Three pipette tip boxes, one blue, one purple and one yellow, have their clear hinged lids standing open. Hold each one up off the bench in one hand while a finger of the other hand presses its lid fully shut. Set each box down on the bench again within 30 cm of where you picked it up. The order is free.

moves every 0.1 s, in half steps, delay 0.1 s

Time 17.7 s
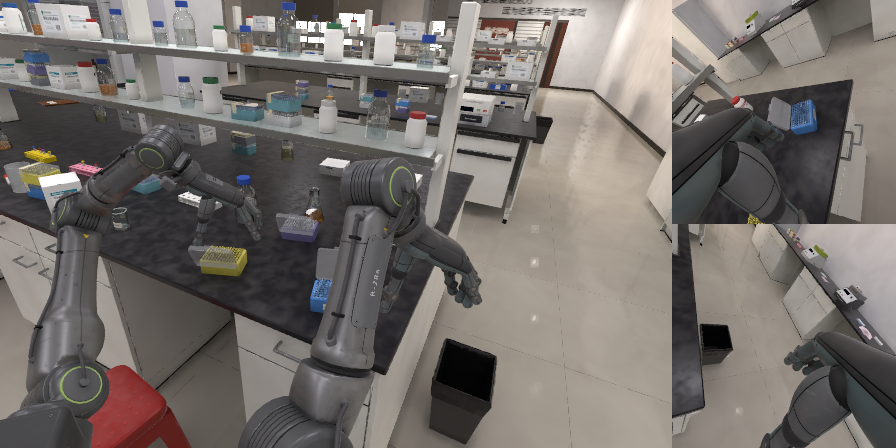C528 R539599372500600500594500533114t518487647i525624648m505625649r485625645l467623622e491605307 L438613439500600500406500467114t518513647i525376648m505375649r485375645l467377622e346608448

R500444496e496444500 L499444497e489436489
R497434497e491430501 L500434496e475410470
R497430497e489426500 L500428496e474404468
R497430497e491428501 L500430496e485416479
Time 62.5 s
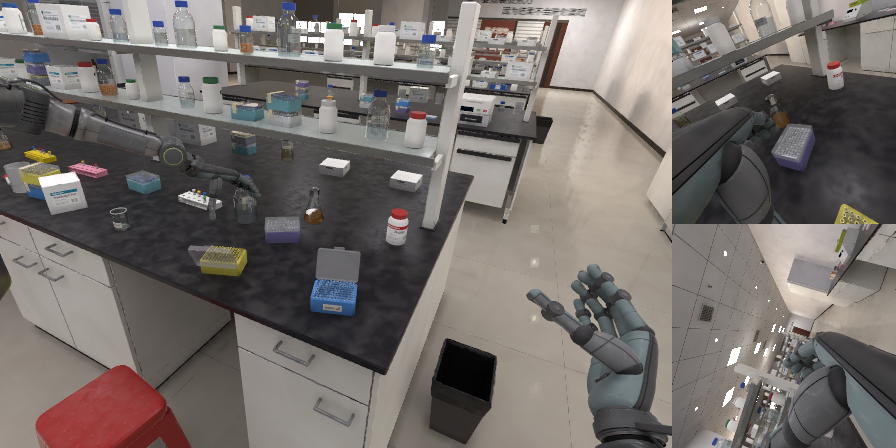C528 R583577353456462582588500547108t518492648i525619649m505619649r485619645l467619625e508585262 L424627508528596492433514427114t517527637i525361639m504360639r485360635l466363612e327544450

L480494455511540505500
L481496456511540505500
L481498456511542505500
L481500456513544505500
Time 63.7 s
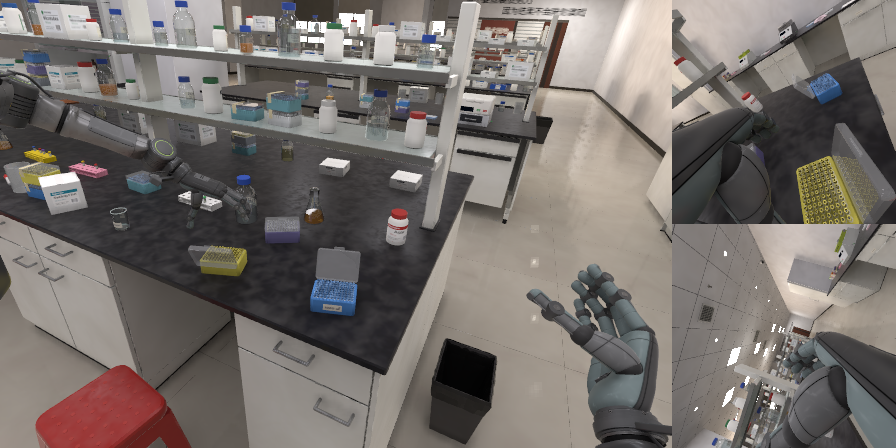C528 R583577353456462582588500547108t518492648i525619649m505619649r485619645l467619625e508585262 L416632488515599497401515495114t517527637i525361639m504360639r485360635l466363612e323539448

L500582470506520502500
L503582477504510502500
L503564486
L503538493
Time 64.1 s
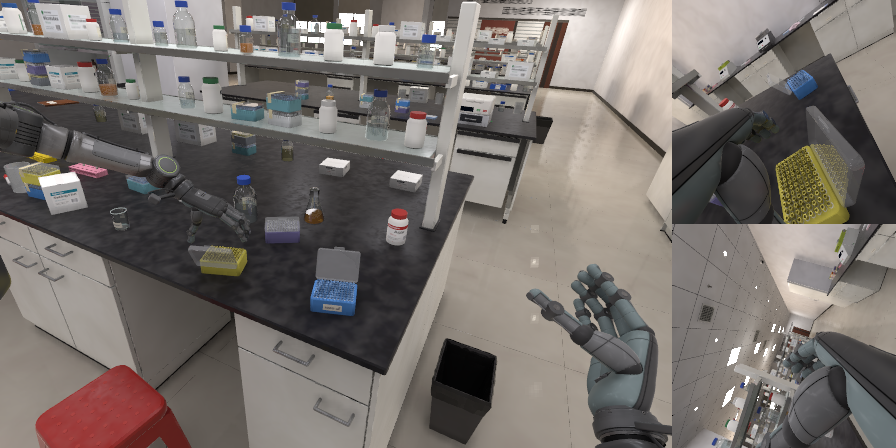C528 R583577354456462582588500547108t518492648i525619649m505619649r485619645l467619625e508585262 L415645484514599499401514508114t517527637i525361639m504360639r485360635l466363612e324555444

hold
hold
hold
hold
hold
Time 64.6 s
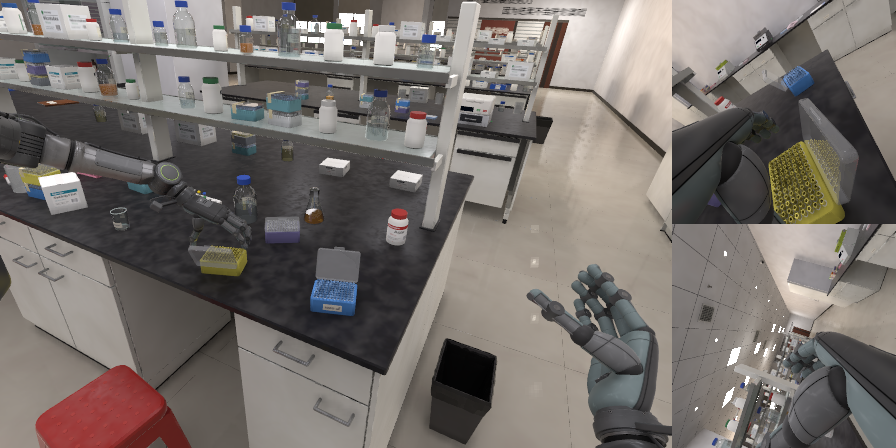C528 R583577353456462582588500547108t518492648i525619649m505619649r485619645l467619625e508585262 L416649484513599499401513508114t517527637i525361639m504360639r485360635l466363612e325561443

hold
L496496498
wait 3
L501518498
L503536497
L506554496
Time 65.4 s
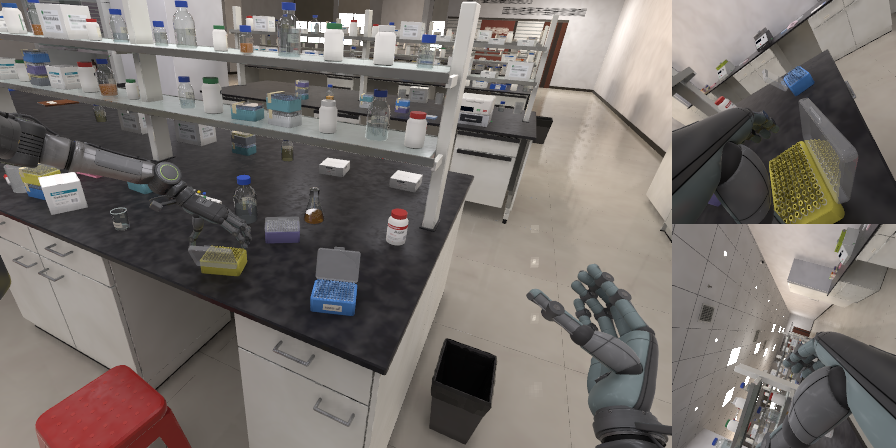C528 R583577353456462582588500547108t518492648i525619649m505619649r485619645l467619625e508585262 L416649484513599499401513508114t517527637i525361639m504360639r485360635l466363612e325561443

L507556494t501499502i500501501m500501501r500502501l500503502
L506550496t501495504i500505504m500505504r500505504l500506505
L504540495t500492506i500508506m500508506r500509506l500508506
L503526497t500490507i500510507m500511507r500511507l500510507
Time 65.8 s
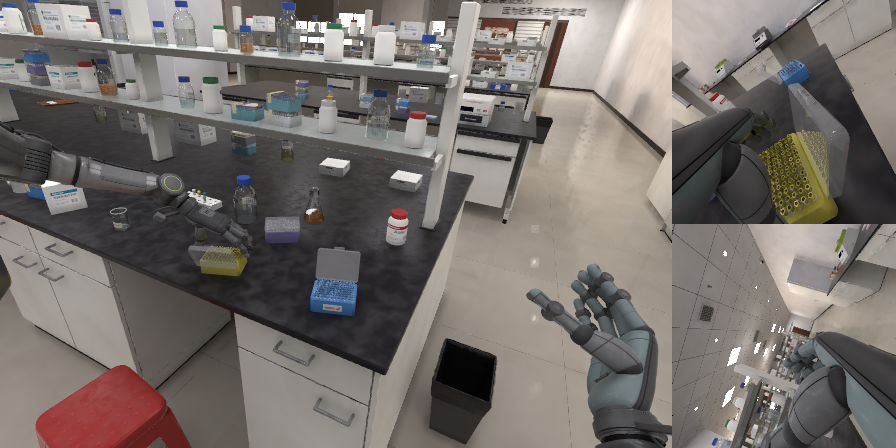C528 R583577354456462582588500547108t518492648i525619649m505619649r485619645l467619625e508585262 L417658484514599499401514508114t518526639i525362640m504362641r485362637l467366614e327571440

Lt500492505i500511506m500511506r500511506l500510507
L499502497t500493503i500512505m500511504r500511503l500509506
Lt500496501i500504501m500511501r500511501l500507504
Lt501487504i500508503m500500499r500501500l500502501
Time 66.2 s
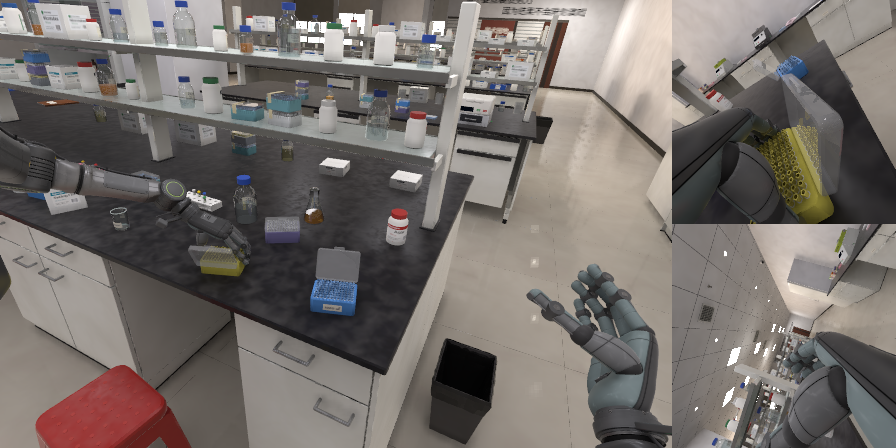C528 R583577353456462582588500547108t518492648i525619649m505619649r485619645l467619625e508585262 L417661484514599499401514508114t517519645i525370646m505375649r485375644l467378623e329574439

Lt500487504m500497499r500501501
L496500498500500500500t499486504i500507502m500498500
L499500497t499488503i500510503m500501500
hold
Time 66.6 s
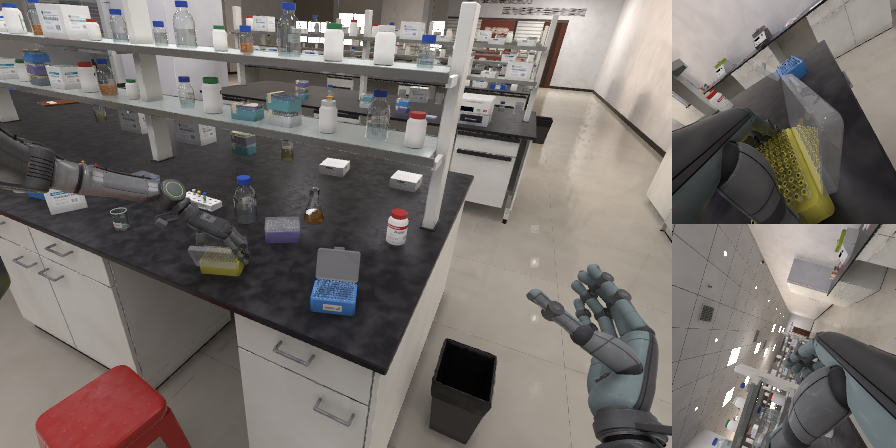C528 R583577353456462582588500547108t518492648i525619649m505619649r485619645l467619625e508585262 L417661484514599499401514508114t518516646i525370646m504375648r485376644l467382625e329574439

hold
Lt499488504i500510504m500502501r501504501
Lt499486504
L501486498
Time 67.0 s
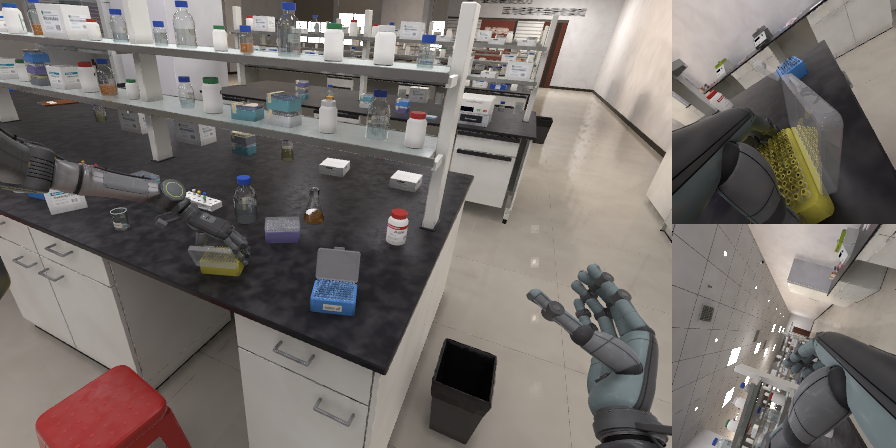C528 R583577353456462582588500547108t518492648i525619649m505619649r485619645l467619625e508585262 L417661484514599499401514508114t518516646i525371646m504375648r485376644l467382625e329575439

L502464496t499482504i500513504
L509434493
L517402485t499481504i499514504m500503500r500504501
L530382474t500482504i499514504m500504500r500505501
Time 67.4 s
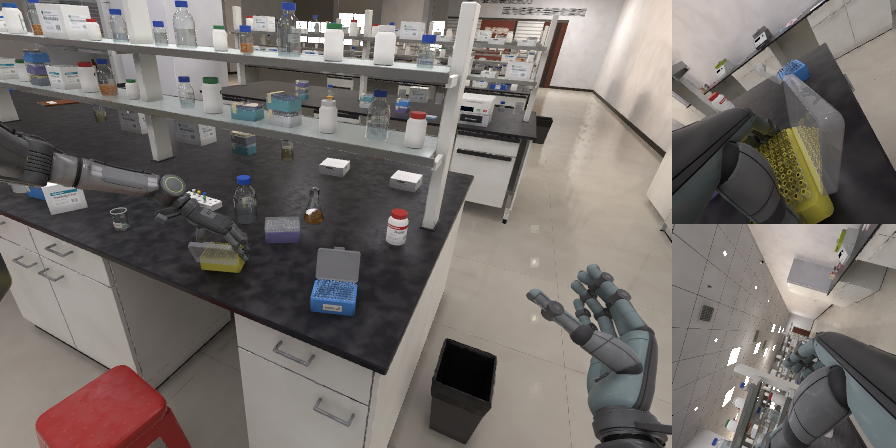C528 R583577354456462582588500547108t518492648i525619649m505619649r485619645l467619625e508585262 L418656483514599499401514508114t517513646i525371647m504375649r485375644l467382625e328571440

L546374461t500481504i499515504
L564378449500504500500
L581388440498508499500t500479505i500515505m500505501r500506501
L590398433498514499500
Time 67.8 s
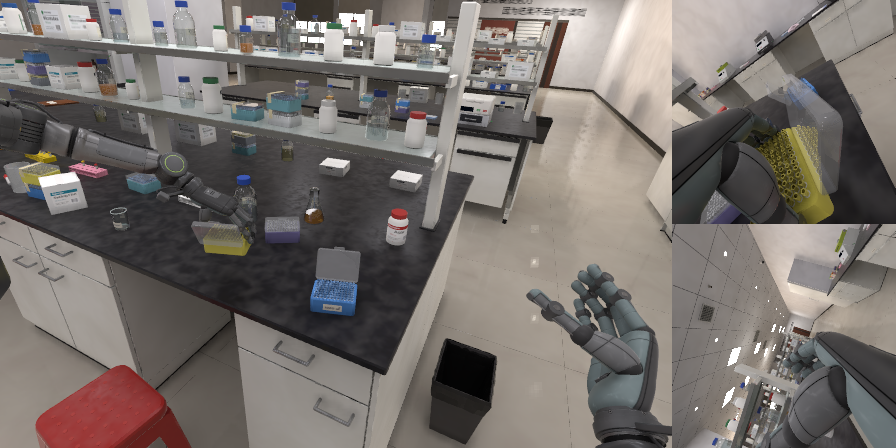C528 R583577353456462582588500547108t518492648i525619649m505619649r485619645l467619625e508585262 L426637478513599499401513509114t518513646i525372647m504376648r485376644l467382625e325554446

L596406429498518499500t500476505i500517505
L602414425500522500500
L605420422501524498500t500471505i499519505m501505500
L608428421501524498500
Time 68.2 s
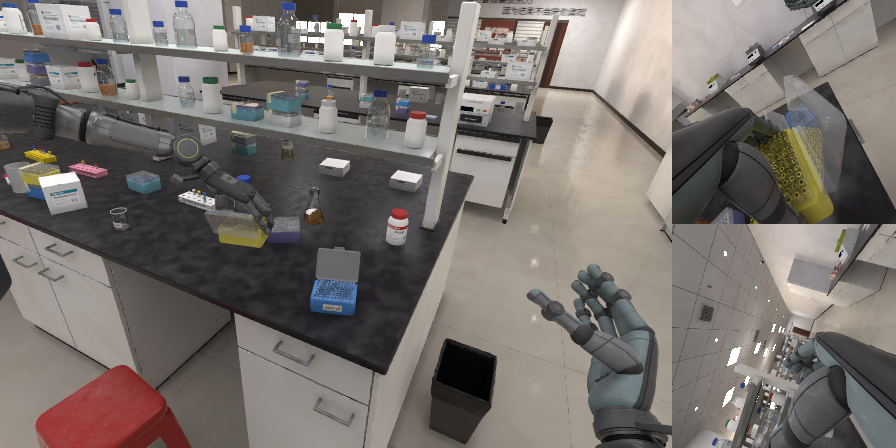C528 R583577354456462582588500547108t518492648i525619649m505619649r485619645l467619625e508585262 L441623467513599498403513518114t518514646i525371646m504375649r485375644l467382625e332547451

L611432420499524497500t499472505i500520506m501507501r501507502
L611436418498524499500t499473505i500521506m500508501r501508502
L614438417498524499500t499472504i500522506
L615440415500524500500t499468505i499523506r500507502
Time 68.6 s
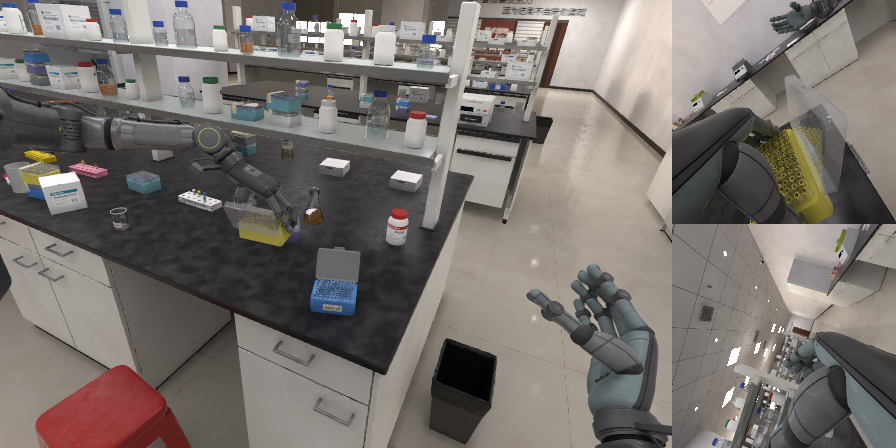C528 R583577354456462582588500547108t518492648i525619649m505619649r485619645l467619625e508585262 L459613455513599495406514531114t518514646i525371647m504376649r485376644l467381625e343557453

L617444416501524498500
L617446416501524498500t499467505i499523506m501508501
L617446416501522498500
L615448415500522500500t499465504i499525506m501509500
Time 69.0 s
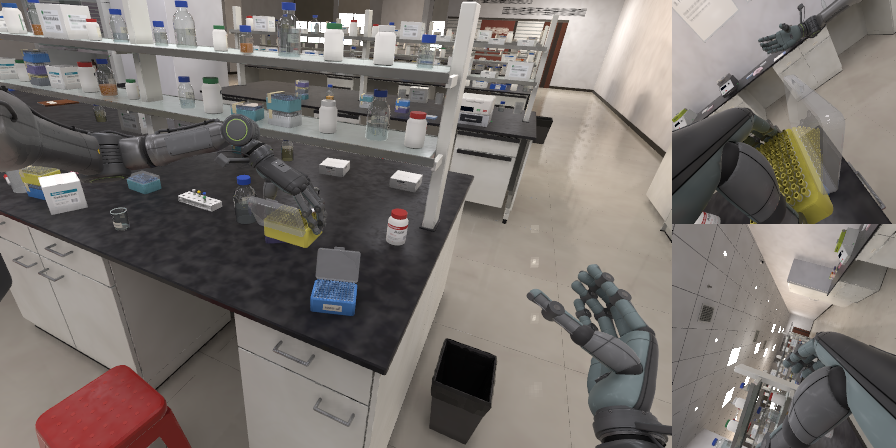C528 R583577353456462582588500547108t518492648i525619649m505619649r485619645l467619625e508585262 L477605442512599494411514543114t518513647i525371647m505376649r485375645l467381625e364572452

L616448413500522500500t499464504
L617450414500524500500t500463504i499526506m500510500r501508502
L618450412501524498500
L618452412501524498500
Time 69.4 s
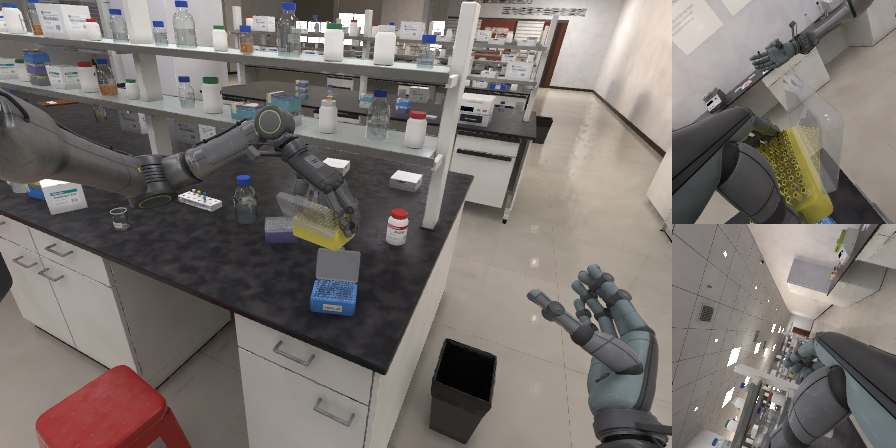C528 R584577353456462582588500547108t518492648i525619649m505619649r485619645l467619625e508585262 L496597430511599492417513554114t518511647i525371646m504375648r485375645l467381625e392583447

L618452412501524498500
L617454414500524500500t499464504i499527506m501511501
L617454414500524500500
L616454412500524500500
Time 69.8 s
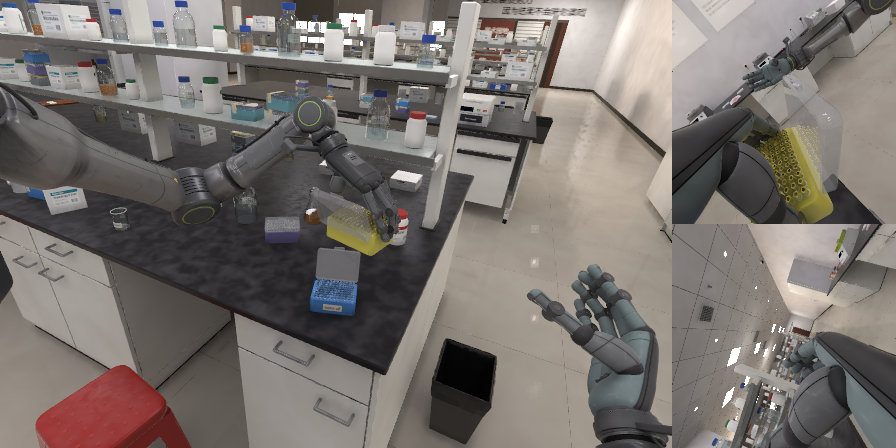C528 R584577353456462582588500547108t518492648i525619649m505619649r485619645l467619625e508585262 L515591417510599491425514564114t518511647i525371646m505375648r485375645l467381625e420586436

L616454412501524498500
L616454412501524498500
L616456412501524498500
L618456412501526498500
